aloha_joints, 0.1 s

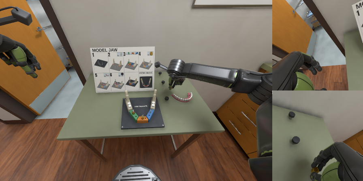R joints 95 44 -99 98 -124 89 -81, 558 -256 934, 0 1 -100, 74 -67 0, 6, tips 15 35 123, 23 56 125, 6 57 124, -10 41 57, -22 41 52. L joints 131 70 -96 112 79 -102 65, 433 370 1156, 1 1 -100, -86 -50 -2, 40, tips 15 -19 125, 24 -74 126, 6 -74 125, -10 -40 66, -22 -39 59. Torso joints 381. Base. Head -3 44. Camera 104 -4 1354, 72 -3 -70, -5 -100 0
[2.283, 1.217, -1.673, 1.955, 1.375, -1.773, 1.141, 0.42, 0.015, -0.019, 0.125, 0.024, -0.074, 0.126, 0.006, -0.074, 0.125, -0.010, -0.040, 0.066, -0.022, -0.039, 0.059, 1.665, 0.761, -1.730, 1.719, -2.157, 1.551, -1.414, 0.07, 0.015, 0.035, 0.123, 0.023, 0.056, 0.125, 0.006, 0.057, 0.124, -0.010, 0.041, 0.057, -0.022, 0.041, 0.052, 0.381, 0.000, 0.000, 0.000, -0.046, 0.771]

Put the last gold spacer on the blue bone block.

[2.281, 1.217, -1.674, 1.955, 1.373, -1.770, 1.142, 0.42, 0.015, -0.019, 0.125, 0.024, -0.075, 0.126, 0.006, -0.075, 0.126, -0.010, -0.041, 0.066, -0.022, -0.040, 0.059, 1.713, 0.676, -1.729, 1.845, -2.023, 1.842, -1.013, 0.00, 0.016, 0.048, 0.119, 0.022, 0.048, 0.122, 0.006, 0.051, 0.122, -0.010, 0.041, 0.057, -0.021, 0.041, 0.052, 0.383, 0.000, 0.000, 0.000, -0.045, 0.771]
